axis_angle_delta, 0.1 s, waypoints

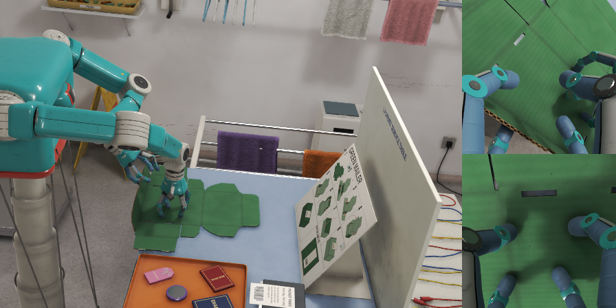R 468 -75 15, 1 0 -100, -63 78 -1, 49, tips 0 -35 123, 43 0 123, 0 27 122, -43 0 123. L 381 27 82, 72 -4 -69, 69 -6 72, 66, tips 0 34 123, 33 0 123, 0 -45 124, -33 0 123. Base. Camera 481 -1591 1087, 9 87 -49, 99 -5 9

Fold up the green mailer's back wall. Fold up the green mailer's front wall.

right position: -0.1 -0.3 -1.8; rotation: 0.05 0.41 0.91 0.3; gripper: 5.5; thumb: 0.0 -0.1 0.0; index: -2.3 0.0 -0.2; middle: 0.0 0.7 0.1; ring: 1.4 0.0 0.0
left position: 1.8 -0.1 0.0; rotation: -0.05 -1.00 0.00 3.9; gripper: 4.4; thumb: 0.0 0.0 0.0; index: 0.0 0.0 0.0; middle: 0.0 2.3 -0.5; ring: 0.0 0.0 0.0
base: 0.0 0.0 0.0
